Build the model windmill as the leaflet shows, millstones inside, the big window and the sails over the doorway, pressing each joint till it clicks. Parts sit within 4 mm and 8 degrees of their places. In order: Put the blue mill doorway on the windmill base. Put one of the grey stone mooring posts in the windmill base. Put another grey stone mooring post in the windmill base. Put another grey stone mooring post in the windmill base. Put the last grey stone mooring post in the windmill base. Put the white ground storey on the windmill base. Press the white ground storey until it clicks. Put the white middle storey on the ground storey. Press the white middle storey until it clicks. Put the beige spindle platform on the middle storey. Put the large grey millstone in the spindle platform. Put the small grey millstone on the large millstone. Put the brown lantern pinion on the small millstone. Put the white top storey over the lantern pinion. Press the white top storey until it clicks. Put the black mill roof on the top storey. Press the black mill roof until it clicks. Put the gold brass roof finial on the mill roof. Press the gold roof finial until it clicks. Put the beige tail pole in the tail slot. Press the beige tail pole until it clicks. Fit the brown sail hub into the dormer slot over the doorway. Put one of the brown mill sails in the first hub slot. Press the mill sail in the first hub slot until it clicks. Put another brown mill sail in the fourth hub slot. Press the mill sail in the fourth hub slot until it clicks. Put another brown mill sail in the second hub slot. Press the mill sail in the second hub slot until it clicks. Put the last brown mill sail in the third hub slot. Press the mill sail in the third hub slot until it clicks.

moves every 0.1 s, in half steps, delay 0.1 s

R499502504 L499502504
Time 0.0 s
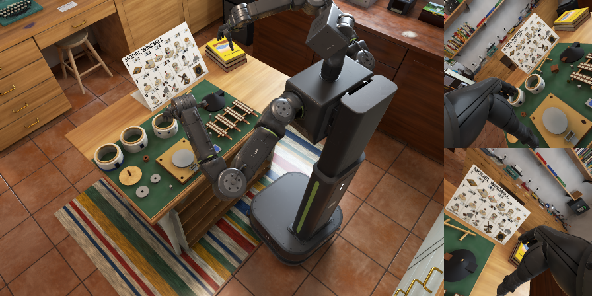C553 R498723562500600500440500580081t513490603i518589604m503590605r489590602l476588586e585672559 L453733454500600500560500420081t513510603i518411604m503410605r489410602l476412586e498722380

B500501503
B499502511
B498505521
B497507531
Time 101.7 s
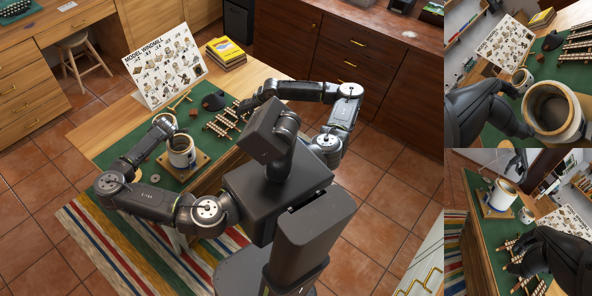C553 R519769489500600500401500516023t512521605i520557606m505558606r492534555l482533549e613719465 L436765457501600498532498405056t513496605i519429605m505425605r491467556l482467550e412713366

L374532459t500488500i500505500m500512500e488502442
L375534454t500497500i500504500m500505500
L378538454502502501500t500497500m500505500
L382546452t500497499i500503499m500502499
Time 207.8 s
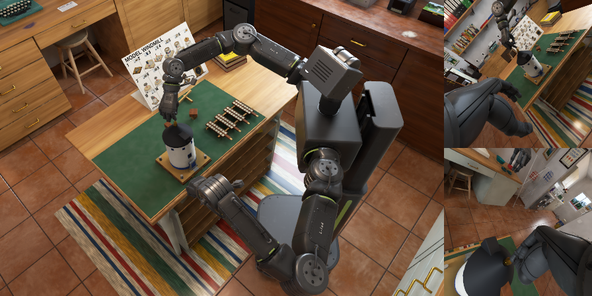C553 R447736460498600500477499403000t518537568i516534602m505537563r491534556l481533550e514689520 L480724369498600499557500418050t512492605i520430605m505429606r492466555l482467550e543707307

R493528505
Ri499508503
Ri498509504
Ri498511505
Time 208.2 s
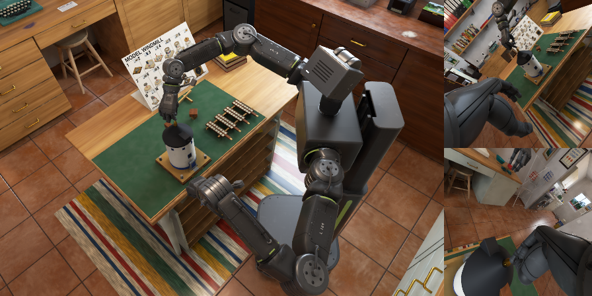C553 R447736459497600500477499403000t518537568i516532601m505537563r491534556l481533550e514690520 L480724369498600499557500418050t512492604i520430605m505429606r492466555l482467550e542707307

R497526508i498513505
hold
Ri497516505
Ri497517505
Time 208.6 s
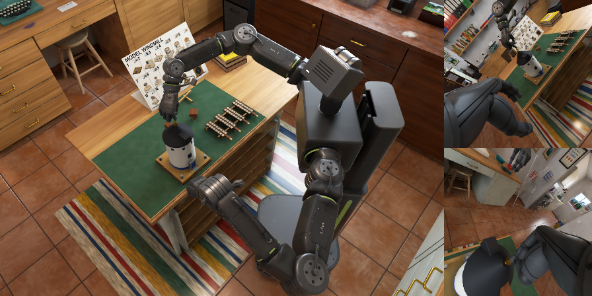C553 R447736460497600500477499403000t518536568i516534602m505537563r491534556l481533550e514690520 L481724369498600499557500418050t512492604i520430605m505429606r492466555l482467550e542707307

Ri497517504
hold
Ri497518505
R493516505
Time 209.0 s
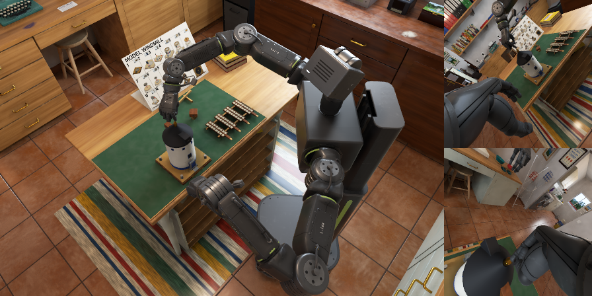C553 R447735460497600500477499403000t518536568i515536603m505537563r491534556l481533550e514690520 L481724369498600499557500418050t512492605i520430605m505429606r492466555l482467550e542708307

R495494506i497518505
R495474506500500500500i497518504
R496456505i497516503
R500452503i500497500e509466492
